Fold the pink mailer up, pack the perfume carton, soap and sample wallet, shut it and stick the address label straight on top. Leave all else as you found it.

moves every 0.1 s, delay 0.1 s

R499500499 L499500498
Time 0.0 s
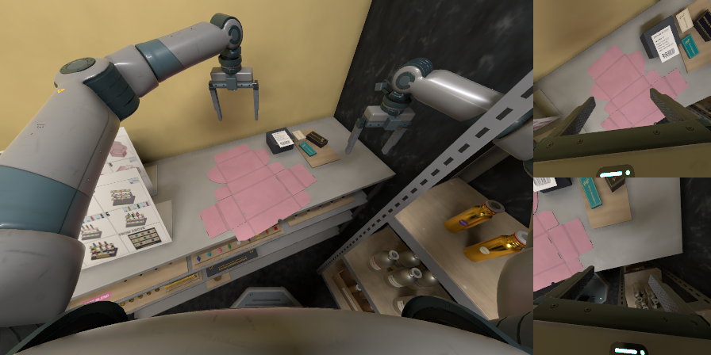C552 R594618372500600500600500502128e644560303 L474602402500600500600500502128e418545338 E499552

E491496
E469487
E438474
E404459
E377447
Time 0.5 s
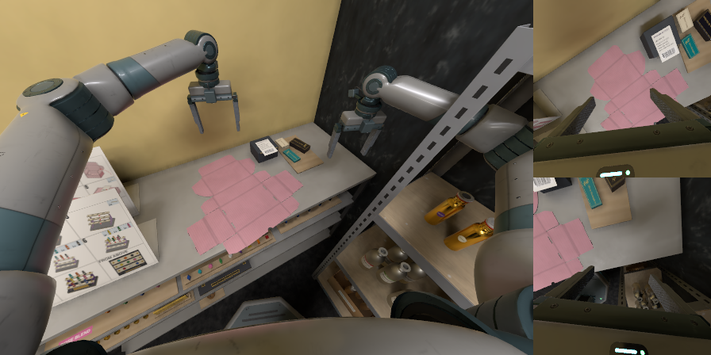C547 R563620387500600500597500522128e626562330 L439604391500600500597500522128e397546317 E487547

E359440
E353438
E360441
E379449
E409461
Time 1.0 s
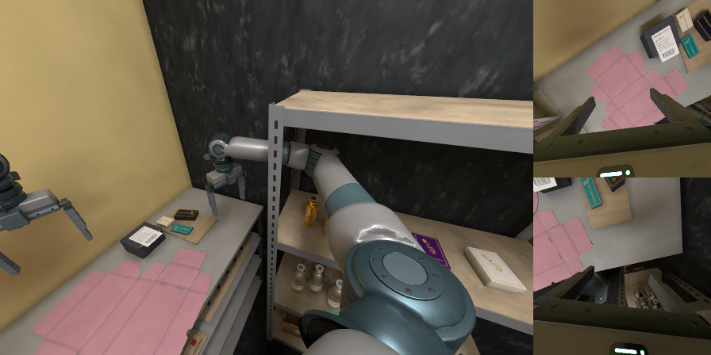C529 R442627384500600500557500582128e527569385 L347611304500600500557500582128e366553221 E445529

E445476
hold
hold
hold
hold
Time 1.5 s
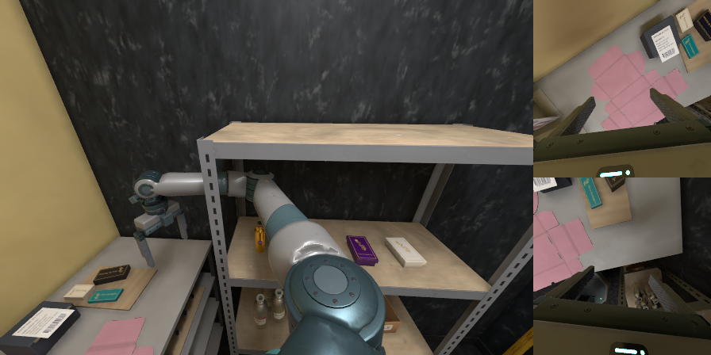C524 R413629370500600500540500591128e496571386 L335613273500600500541500591128e369555195 E434524

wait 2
R488496520507498507460
R475489544515495514460
R462478569524491521460
R457467580529488523460
R457456582532484523460e516489504
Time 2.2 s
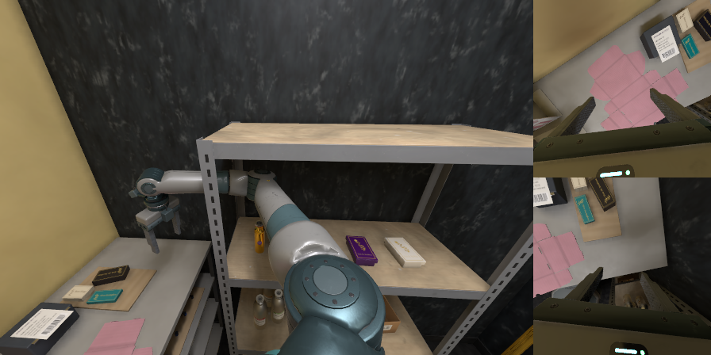C524 R405626382487598514536492593088e498570387 L335613273500600500541500591128e370555195 E434524

R460450575533481521460
R467447562532478518460
R472448548530477516466
R477453533527476513500
R480459519525475511500
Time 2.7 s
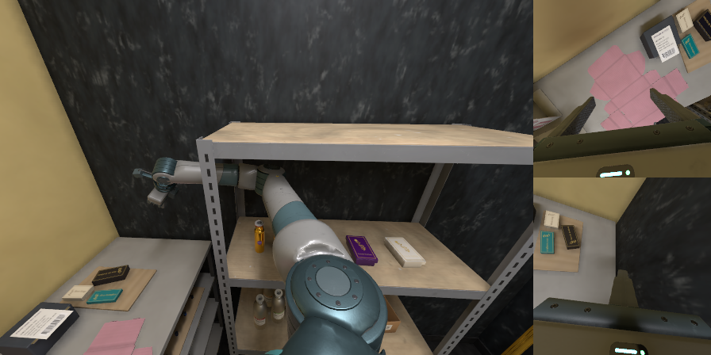C524 R387603415447572546514454588000e508566389 L335612273500600500541500591128e369555195 E434524

R483466505521474509500
R486472494518474508500
R489477483513475507500
R492482475510476507500
R495487468506477508500
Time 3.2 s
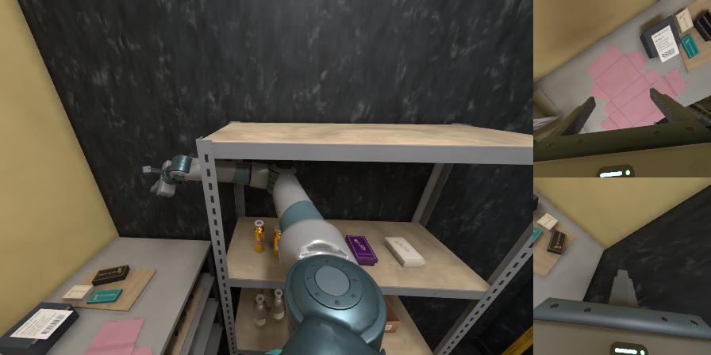C524 R380589415423551537490432572000e518566390 L335612273500600500541500591128e369555195 E434524

R498490465503478508500
R500492467500482508500e516498500
R501493472498487507500
R501495481498492504500
hold
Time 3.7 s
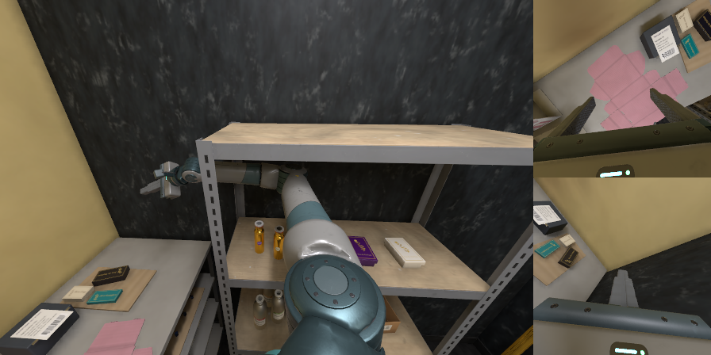C524 R379586403411541517479428566000e524566390 L335613273500600500541500591128e369555195 E434524

hold
hold
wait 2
R501500498
R501500497
R501501496
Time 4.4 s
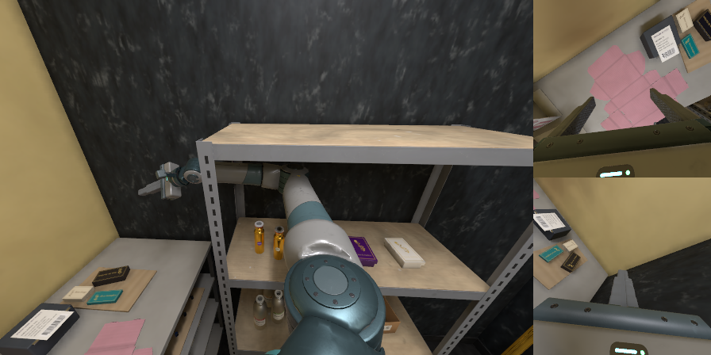C524 R379586401410541513477428566000e525566390 L335613273500600500541500591128e369556195 E434524

R501501496
hold
hold
hold
E503501
E514503
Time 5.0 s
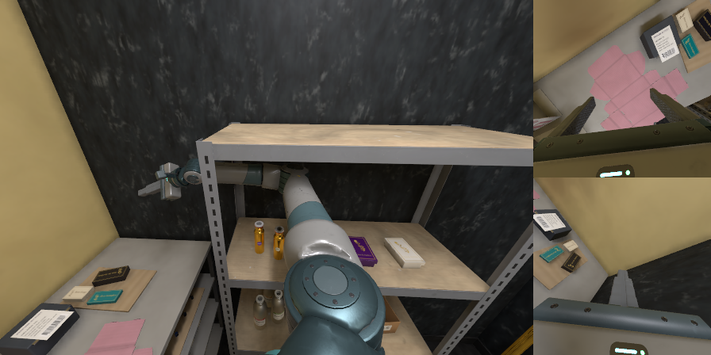C524 R379586401410541513478428566000e526566390 L335613273500600500541500591128e369556195 E434524

E534507
E558512
E584517
E608522
E629526
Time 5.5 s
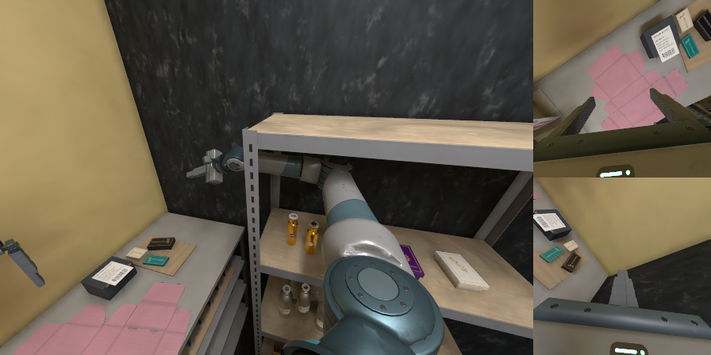C528 R440585431418541541500428570000e576565374 L358612324500600500567500574128e366554239 E453528

E648530
E663533
E674536
E681537
E684538
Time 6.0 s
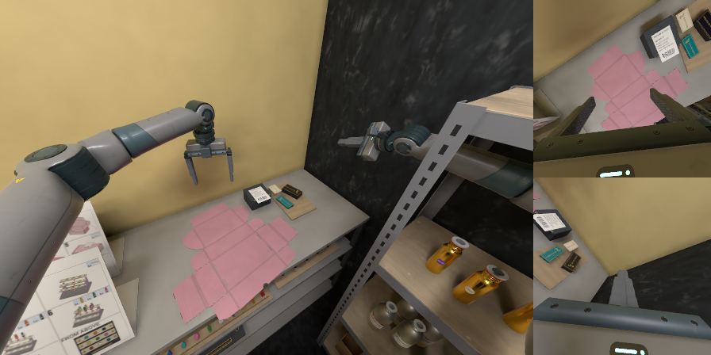C538 R616581407478541589553428546000e662561268 L482608400500600500600500497128e422550339 E502538

L499501499 E682537
E676536
E666534
E652531
E634527
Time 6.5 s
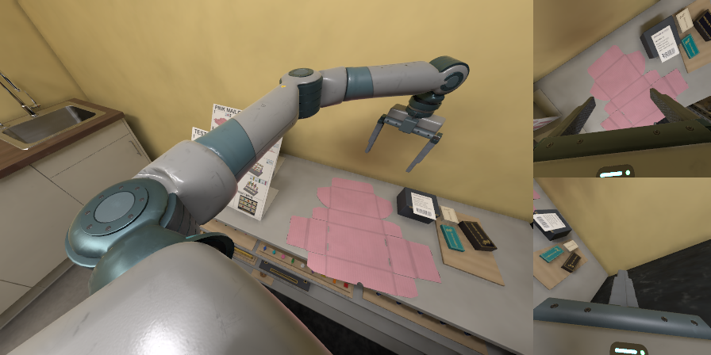C549 R714577245558541571568428485000e629557126 L627604349500600500557500418128e543546360 E555549

E612523
E589518
E563513
E537507
hold
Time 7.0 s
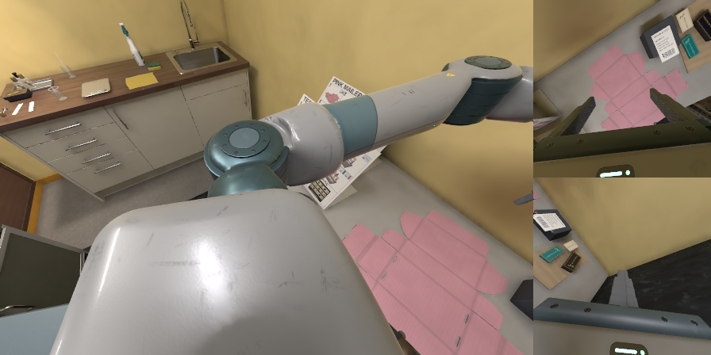C554 R699575153583541538555428457000e571555082 L667602284500600500516500401128e595544330 E581554

hold
hold
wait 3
E499500
E488501
E467501
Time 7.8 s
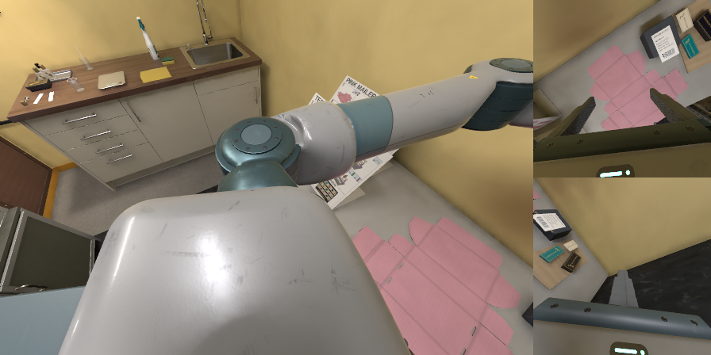C554 R697575146584541535553428455000e566555079 L669602278500600500512500401128e599544327 E583554

E439502
E410502
E383503
E360504
E343504
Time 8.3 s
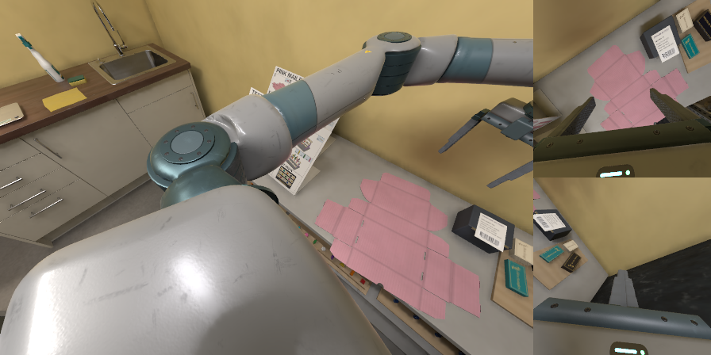C555 R714574247558541571568428485000e629555127 L628602350500600500557500418128e543544361 E555555

E332504
E328504
E331505
E341505
E356504
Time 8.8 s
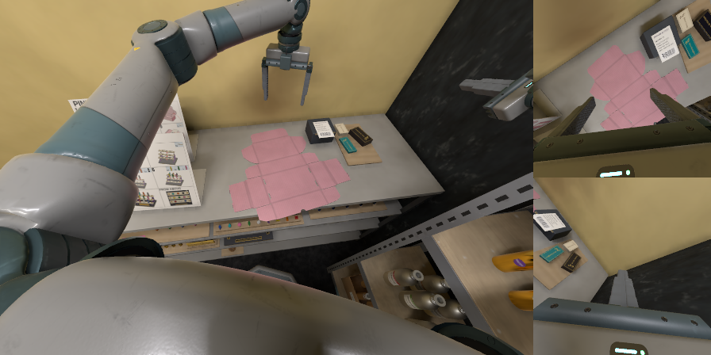C556 R623574407481541589554428544000e663554266 L488601405500600500600500493128e426544345 E504557

E378503
E404502
E434502
hold
hold
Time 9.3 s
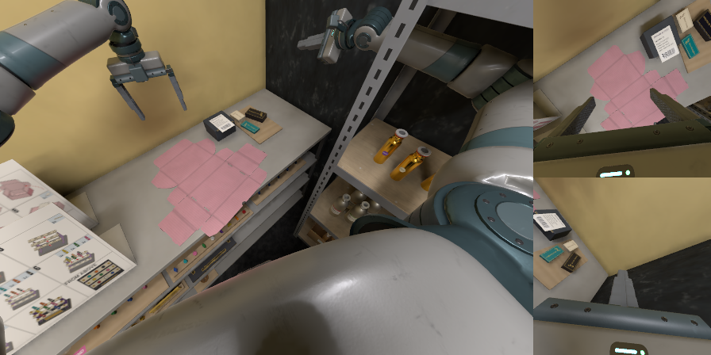C557 R524574444441541569527428565000e627554339 L407601377500600500591500542128e381543296 E475557

hold
hold
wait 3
B498500497
B489501486
B476502470
